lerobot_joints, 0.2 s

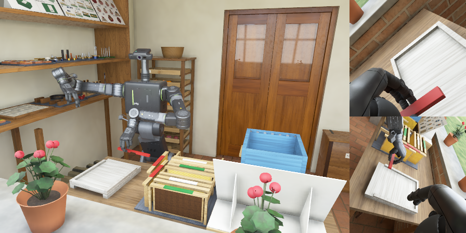R joints 103 80 -76 100 124 -89 -42, 366 -357 403, 0 0 -100, 34 94 0, 96, tips 15 -12 123, 23 106 124, 6 106 125, -10 40 66, -21 39 60. L joints 70 32 -85 120 39 -88 81, 415 53 162, -5 1 -100, -100 9 5, 13, tips 15 -31 124, 24 -59 125, 6 -59 126, -11 -42 56, -22 -42 51. Torso joints 386. Base. Camera 1685 785 785, -91 -30 -27, -32 95 1
{"right_j1.pos": 102.7, "right_j2.pos": 79.9, "right_j3.pos": -76.3, "right_j4.pos": 100.1, "right_j5.pos": 123.9, "right_j6.pos": -88.8, "right_j7.pos": -42.2, "right_grip.pos": 100, "right_thumb_x.pos": 15.0, "right_thumb_y.pos": -12.3, "right_thumb_z.pos": 123.0, "right_index_x.pos": 23.2, "right_index_y.pos": 105.6, "right_index_z.pos": 124.3, "right_middle_x.pos": 6.1, "right_middle_y.pos": 106.3, "right_middle_z.pos": 125.3, "right_ring_x.pos": -10.1, "right_ring_y.pos": 40.1, "right_ring_z.pos": 66.4, "right_little_x.pos": -21.4, "right_little_y.pos": 39.3, "right_little_z.pos": 59.9, "left_j1.pos": 70.2, "left_j2.pos": 31.8, "left_j3.pos": -85.0, "left_j4.pos": 119.5, "left_j5.pos": 38.7, "left_j6.pos": -88.0, "left_j7.pos": 81.1, "left_grip.pos": 13, "left_thumb_x.pos": 15.0, "left_thumb_y.pos": -31.3, "left_thumb_z.pos": 123.9, "left_index_x.pos": 23.7, "left_index_y.pos": -59.2, "left_index_z.pos": 125.5, "left_middle_x.pos": 5.9, "left_middle_y.pos": -59.3, "left_middle_z.pos": 125.5, "left_ring_x.pos": -10.5, "left_ring_y.pos": -42.5, "left_ring_z.pos": 56.2, "left_little_x.pos": -22.0, "left_little_y.pos": -41.7, "left_little_z.pos": 51.4, "t1.pos": 385.5, "forward.pos": 0.0, "left.pos": 0.0, "turn_left.pos": 0.0}

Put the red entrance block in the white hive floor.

{"right_j1.pos": 102.6, "right_j2.pos": 80.0, "right_j3.pos": -76.4, "right_j4.pos": 100.3, "right_j5.pos": 123.9, "right_j6.pos": -88.6, "right_j7.pos": -42.2, "right_grip.pos": 100, "right_thumb_x.pos": 14.9, "right_thumb_y.pos": -12.0, "right_thumb_z.pos": 123.1, "right_index_x.pos": 22.6, "right_index_y.pos": 105.6, "right_index_z.pos": 124.3, "right_middle_x.pos": 5.4, "right_middle_y.pos": 106.3, "right_middle_z.pos": 125.3, "right_ring_x.pos": -10.2, "right_ring_y.pos": 40.2, "right_ring_z.pos": 66.5, "right_little_x.pos": -21.1, "right_little_y.pos": 38.8, "right_little_z.pos": 60.1, "left_j1.pos": 67.9, "left_j2.pos": 22.7, "left_j3.pos": -88.6, "left_j4.pos": 113.5, "left_j5.pos": 33.8, "left_j6.pos": -88.1, "left_j7.pos": 85.1, "left_grip.pos": 0, "left_thumb_x.pos": 16.9, "left_thumb_y.pos": -47.9, "left_thumb_z.pos": 118.5, "left_index_x.pos": 21.9, "left_index_y.pos": -51.1, "left_index_z.pos": 122.6, "left_middle_x.pos": 6.1, "left_middle_y.pos": -51.8, "left_middle_z.pos": 122.2, "left_ring_x.pos": -10.3, "left_ring_y.pos": -42.4, "left_ring_z.pos": 56.3, "left_little_x.pos": -21.3, "left_little_y.pos": -40.9, "left_little_z.pos": 52.0, "t1.pos": 386.7, "forward.pos": 0.0, "left.pos": 0.1, "turn_left.pos": 0.0}
